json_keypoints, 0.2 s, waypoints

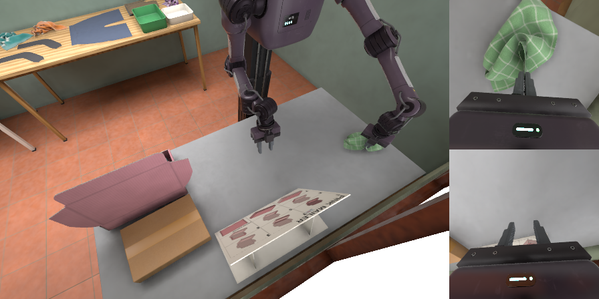R 385 -250 140, 21 0 -98, 16 99 3, 40. L 550 243 46, -7 20 -98, 95 32 0, 2. Base. Camera 774 -606 885, -52 22 -83, 45 89 -4
{"right": {"points": [360.4, -250.2, 257.5, 380.5, -279.6, 139.1, 389.9, -220.6, 141.1]}, "left": {"points": [558.5, 219.6, 163.1, 560.4, 246.8, 45.8, 539.9, 239.8, 45.8]}, "base": [0.0, 0.0, 0.000]}

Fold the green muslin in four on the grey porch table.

{"right": {"points": [360.2, -250.3, 258.0, 380.2, -280.1, 139.6, 389.7, -220.4, 141.6]}, "left": {"points": [562.6, 206.9, 203.3, 564.1, 233.2, 85.8, 545.2, 226.5, 85.7]}, "base": [-0.2, -0.3, 0.000]}
